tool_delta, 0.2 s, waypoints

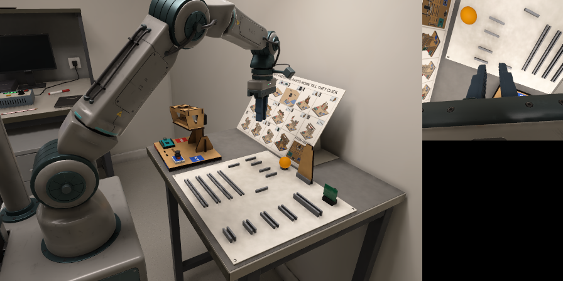R 159 316 843, 1 99 -11, -58 -8 -81, 18. Base. Camera 1370, 0 43 90, 100 1 0

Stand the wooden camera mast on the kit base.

R607496517504495533500 B500500500
